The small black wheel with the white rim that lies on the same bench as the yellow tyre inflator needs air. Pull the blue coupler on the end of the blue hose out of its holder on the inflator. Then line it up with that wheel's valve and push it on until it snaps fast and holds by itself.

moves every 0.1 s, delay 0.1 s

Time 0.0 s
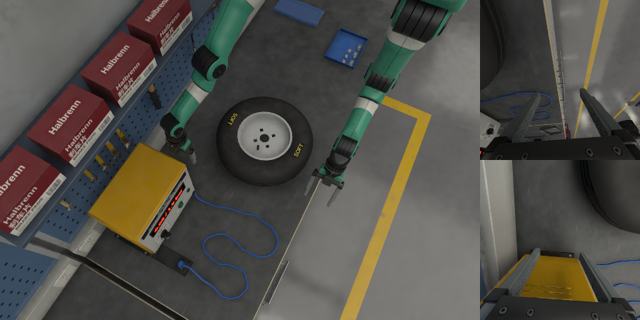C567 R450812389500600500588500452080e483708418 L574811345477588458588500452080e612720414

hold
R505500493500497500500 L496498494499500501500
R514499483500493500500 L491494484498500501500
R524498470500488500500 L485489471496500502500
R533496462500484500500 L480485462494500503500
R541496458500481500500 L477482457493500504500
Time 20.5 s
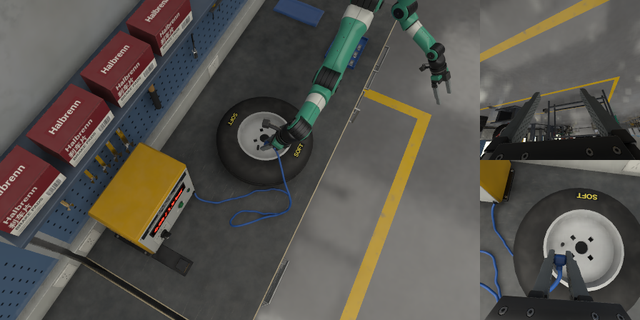C567 R525807400461590521547500588021e580757438 L752862489545576453572500570080e685789558

R481510516
R487512511
R493513506
hold
hold
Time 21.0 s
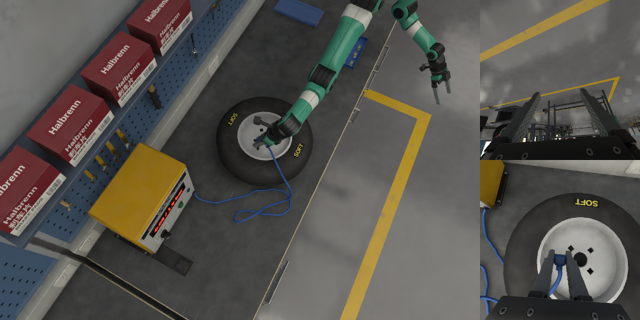C567 R520812405461590521547500588021e577759441 L752862489545576453572500570080e685789558

R500501500
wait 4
R500501500500501500500
R500503499
R500504499499501500500
R500505499
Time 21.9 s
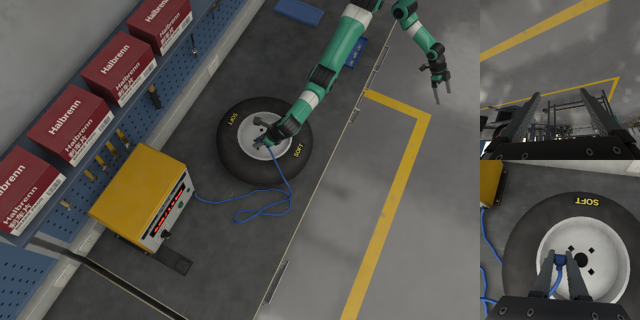C567 R520813405461590521548500588021e577759441 L752862489545576453572500570080e685789558

R500505500
R500505500
R500505500
R500506500
hold
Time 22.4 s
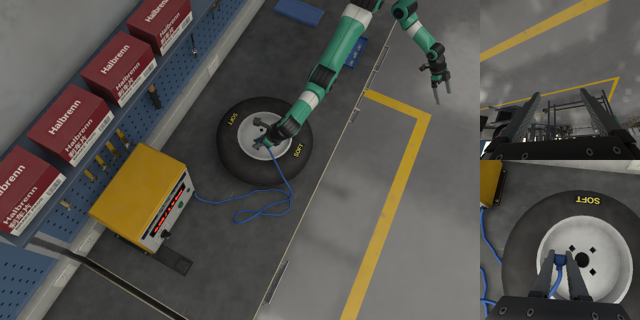C567 R520814404461590521548500588021e577759441 L752862489545576453572500570080e685789558

R501507500
hold
R501508501
R500508500
hold
R500509500
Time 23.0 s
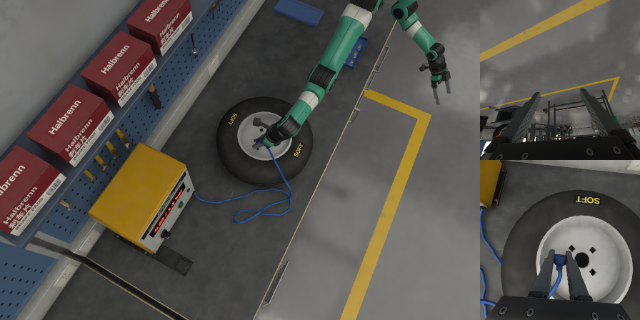C567 R520814405462590521548500587021e577758441 L751862489545576453572500570080e685789558

hold
R501510500
hold
R501500500500500500500
R500500500
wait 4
R500501500
R500502500499500500535
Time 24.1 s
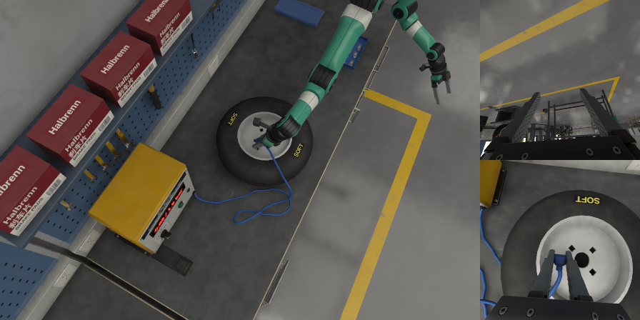C567 R520814405462590521548500587021e577758441 L752862489545576453572500570080e685789558

hold
hold
hold
hold
hold
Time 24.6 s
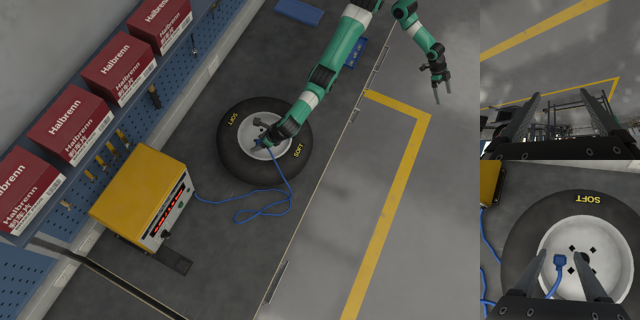C567 R520814405462590520548501587056e577759441 L752862489545576453572500570080e685789558

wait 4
R500501500
hold
R501499499
R504490498
R508480495
R513472493
R516468491
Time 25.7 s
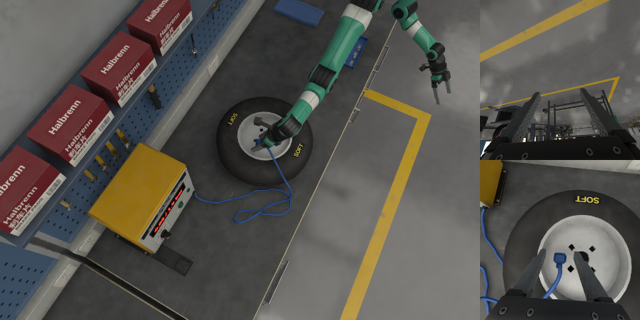C567 R521811404462590520548501588056e578759440 L752862489545576453572500570080e685789558

R522466488501500500500
R526467486
R526472486
R521478488500500500500
R513487492
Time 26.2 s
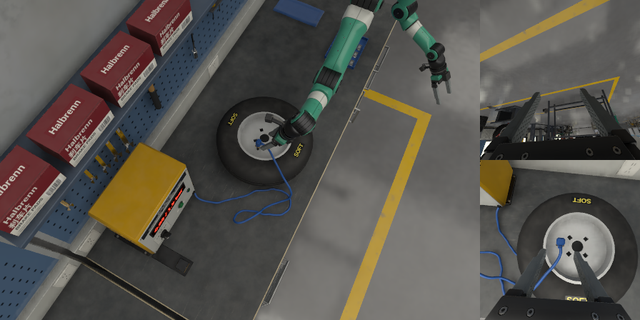C567 R531797398461590520548501588056e583756436 L752862489546576453572500570080e685789558

hold
hold
hold
hold
hold
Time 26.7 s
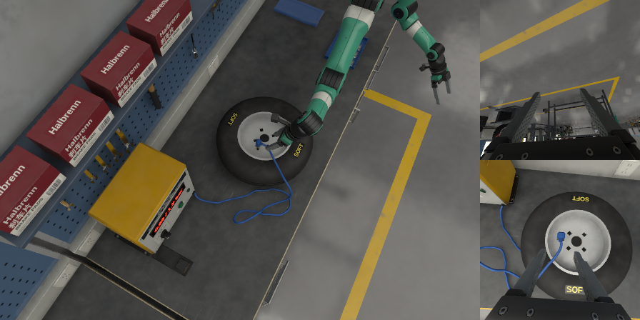C567 R533795397461590520548501588056e583756435 L752862489545576453572500570080e685789558

hold
hold
hold
hold
hold
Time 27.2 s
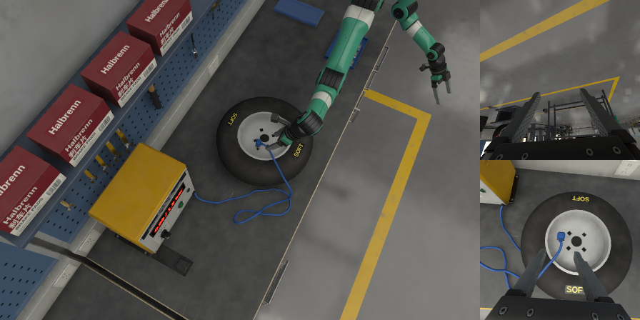C567 R533795397461590520548501588056e583756435 L752862489545576453572500570080e685789558

done
